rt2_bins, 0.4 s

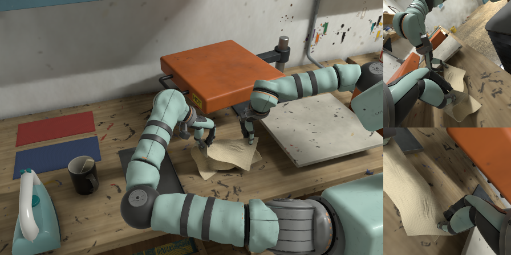R 521 105 87, -31 -2 -95, 95 6 -31, 1, tips 14 29 105, 18 42 105, 3 42 106. L 490 266 139, 0 -5 -100, -20 98 -5, 1, tips 13 -30 103, 17 -43 104, 3 -45 105. Camera -271 556 832, 75 -24 -61, -32 -95 -1

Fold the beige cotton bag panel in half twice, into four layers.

0 125 160 156 129 104 140 255 128 128 128 128 128 128 128 128 128 166 147 168 126 126 151 255 128 128 128 128 128 128 128 128 128
